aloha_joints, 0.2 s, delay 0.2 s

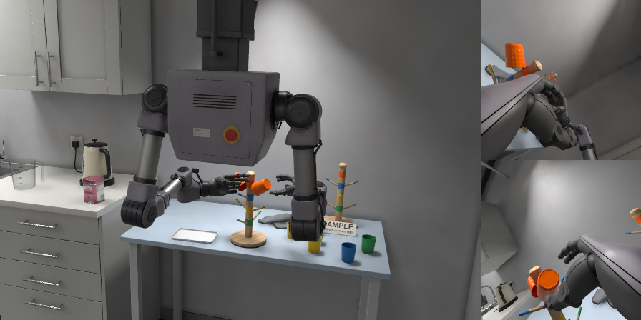R joints -4 5 103 98 -44 -22, 490 -65 1081, 19 97 -14, 89 -11 43, 74, tips 15 2 124, 25 91 125, 5 91 125, -11 40 65, -27 38 59. L joints -22 5 125 94 -55 16, 345 40 1127, -9 -98 16, -100 9 2, 71, tips 15 -4 124, 24 -90 126, 5 -90 125, -11 -40 66, -27 -38 59. Torso joints 616. Base. Camera -1187 -405 1568, 94 28 -22, 29 -96 3
[-0.392, 0.082, 2.174, 1.647, -0.953, 0.281, 0.74, 0.015, -0.004, 0.124, 0.024, -0.090, 0.126, 0.005, -0.090, 0.125, -0.011, -0.040, 0.066, -0.027, -0.038, 0.059, -0.067, 0.087, 1.793, 1.718, -0.775, -0.385, 0.77, 0.015, 0.002, 0.124, 0.025, 0.091, 0.125, 0.005, 0.091, 0.125, -0.011, 0.040, 0.065, -0.027, 0.038, 0.059, 0.616, 0.000, 0.000, 0.000]

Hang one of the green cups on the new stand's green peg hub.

[-0.348, 0.004, 2.189, 1.558, -1.129, -0.121, 0.75, 0.015, -0.004, 0.124, 0.025, -0.090, 0.126, 0.005, -0.090, 0.125, -0.011, -0.040, 0.066, -0.027, -0.038, 0.059, -0.025, 0.249, 1.794, 1.508, -0.800, -0.235, 0.77, 0.015, 0.002, 0.124, 0.024, 0.091, 0.125, 0.005, 0.092, 0.125, -0.011, 0.040, 0.066, -0.027, 0.038, 0.059, 0.616, 0.000, 0.000, 0.000]
